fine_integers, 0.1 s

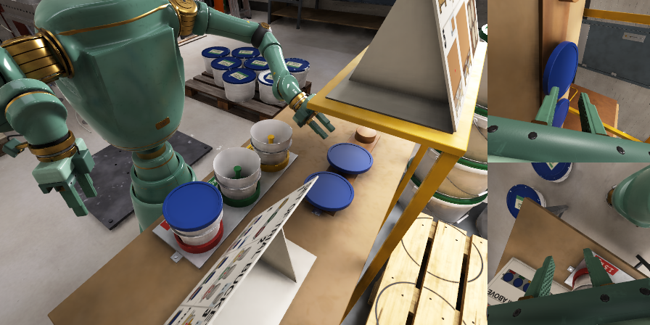R 371 -360 1017, 9 -9 -99, -71 69 -13, 46. L 641 284 917, 89 -16 -43, 42 -8 90, 32. Base. Camera 856 -422 1432, -46 57 -68, 80 60 -4
37115,-36033,101676,-12057,28429,-1888,4603,64140,28405,91706,16373,13626,8657,3200,0,0,0

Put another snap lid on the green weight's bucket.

37108,-36064,101667,-12057,28430,-1891,4603,64249,28994,90219,16366,13656,8762,3200,6,20,-2
